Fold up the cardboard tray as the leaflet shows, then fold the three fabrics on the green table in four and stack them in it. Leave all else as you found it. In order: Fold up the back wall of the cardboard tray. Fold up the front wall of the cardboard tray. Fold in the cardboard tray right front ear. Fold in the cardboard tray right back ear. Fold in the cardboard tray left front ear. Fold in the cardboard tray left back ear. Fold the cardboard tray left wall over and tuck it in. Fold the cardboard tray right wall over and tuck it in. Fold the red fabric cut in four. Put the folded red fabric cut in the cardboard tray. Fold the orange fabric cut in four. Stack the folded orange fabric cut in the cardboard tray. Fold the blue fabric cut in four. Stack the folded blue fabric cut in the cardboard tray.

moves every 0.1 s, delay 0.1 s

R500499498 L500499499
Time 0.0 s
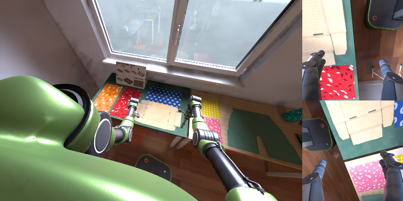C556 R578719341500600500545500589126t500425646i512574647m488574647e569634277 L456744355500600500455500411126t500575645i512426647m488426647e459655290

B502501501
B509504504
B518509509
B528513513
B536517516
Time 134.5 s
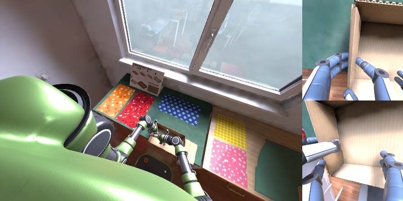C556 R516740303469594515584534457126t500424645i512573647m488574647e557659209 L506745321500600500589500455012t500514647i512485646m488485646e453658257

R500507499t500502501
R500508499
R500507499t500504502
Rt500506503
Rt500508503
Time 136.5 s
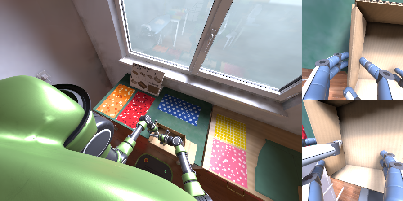C556 R517741304467593517583537458126t500424645i512573647m488574647e557659209 L506745321500600500589500455024t500525647i512484647m488483647e453658257

hold
Rt500516505
hold
hold
Rt500515505 L499499499
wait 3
R501506497497500495500
R501506497496500493500
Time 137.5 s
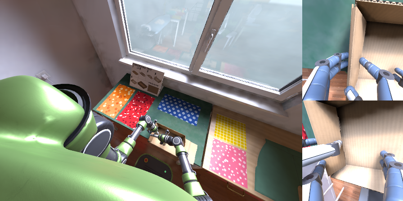C556 R517741304467593517583537458126t500425645i512573647m488574647e557659209 L505744321500600500589500455024t500525647i512484647m488483647e453658257

R501506497496500491500
R502506497495500491500t500514505
R502507497495500491500
R502508497495500491500
R501508497495500491500
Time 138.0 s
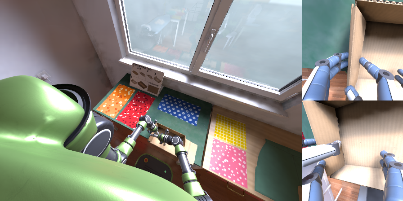C556 R517740304472595515585531457126t500424645i512573647m488574647e557659210 L505744321500600500589500455024t500524647i512484647m488483647e453658257

hold
R501509497496500494500t500516506
Rt500517506
hold
hold
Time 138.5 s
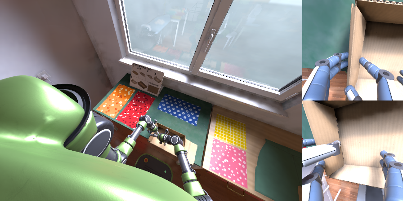C556 R517740304474596514585529457126t500423645i512573647m488574647e557659210 L505744321500600500589500455024t500524647i512484647m488483647e453658257

Rt500518506 Lt500478495i500519492m500519493
Lm500520492
Rt500518506 Li500519491m500519491
R500510498t500517506 Lt500489496i500516492m500519490
Rt500514505 L501498500m500519490
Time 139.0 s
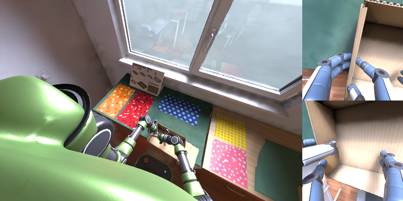C556 R517740303474596513585529457126t500427647i512573647m488574647e557659209 L505745321500600500589500455006t500513646i512491644m488489645e453658257

hold
Rt500513504
hold
Rt500512504
hold
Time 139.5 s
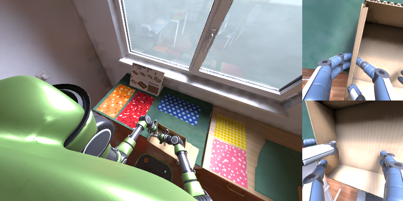C556 R517740303474596513585529457126t500427647i512573647m488574647e557659209 L505745321500600500589500455006t500514646i512491644m488490644e453658257

Rt500511503
hold
Rt500511503
R500508498t500510504
R500505498497500494500t500510504
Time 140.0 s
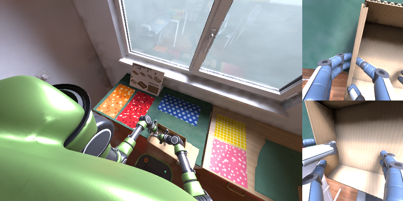C556 R518740303474596513585529457126t500426646i512573647m488574647e557659209 L505745321500600500589500454006t500513646i512491644m488490644e453658257

R500499498497500493500
R500494498496500493500
R500490499496500493500t500509503
R499490500497500494500t500506502
R496494502t500502500
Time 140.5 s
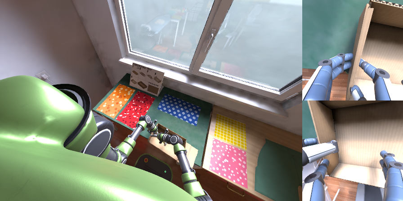C556 R518737303480597510587523456123t500434649i512573647m488574647e558659209 L505744321500600500589500454004t500515646i512494643m488493643e453658257

R495498502t500499499
R496503501t500496498
R498506500t500492498 L500500499
R499508500t500491497
R499509499t500491497 L500500499
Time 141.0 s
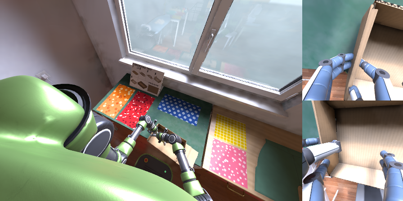C556 R517738304481598510587522456126t500429647i512573647m488574647e557659210 L505745321500600500589500454005t500515646i512495643m488491644e453658257

R499510499t500492497 L500500499
R499510499t500494498 L500501499
R499510499t500495498
R499511498
R499513498 L501500499
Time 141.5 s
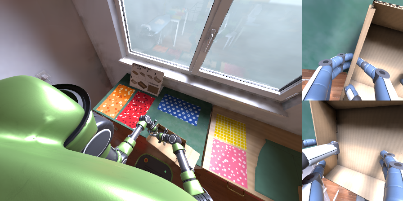C556 R517739304479597511586524456126t500424645i512573647m488574647e557659211 L505745321500600500589500454005t500514646i512494643m488491644e453658257

R498513498
Rt500498499
R497512499
Rt500499500m500502499
hold
